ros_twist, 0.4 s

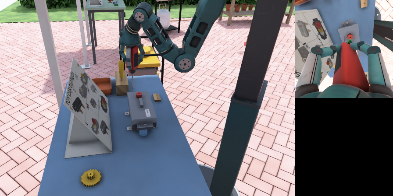R 389 133 281, -2 0 -100, -99 10 2, 36, tips 0 -19 150, 26 15 151, -26 15 151. Base. Camera -162 962 727, 41 -74 -54, -87 -50 1

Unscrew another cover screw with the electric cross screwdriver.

twist: {linear: {x: -0.135, y: 0.194, z: 0.002}, angular: {x: 0.01, y: -0.01, z: 0.68}}
gripper: {position: 0.021}
thumb: {thumb_x: 0.000, thumb_y: 0.000, thumb_z: 0.000}
index: {index_x: 0.000, index_y: 0.000, index_z: 0.000}
middle: {middle_x: 0.000, middle_y: 0.000, middle_z: 0.000}
cmd_vel: {linear: {x: 0.000, y: 0.000}, angular: {z: 0.000}}
